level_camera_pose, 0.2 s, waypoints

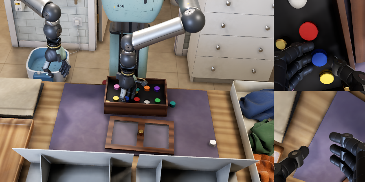R -306 1130 1422, 0 100 0, 86 0 51, 35, tips 0 -27 145, 23 26 147, 0 26 147, -23 25 147. L 18 1238 1396, 0 100 1, -40 0 -92, 23, tips 0 21 146, 23 -18 147, 0 -19 147, -23 -18 147. Base. Camera 1314, 4 65 76, 100 -6 0
R423782606500600500586500551035t500500500i500500500m500500500r500500500 L505810599500600501460500408023t500500500i500500500m500500500r500500500 B500500500

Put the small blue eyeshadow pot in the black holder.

L505810599500600501460501408009t500500498m500503499
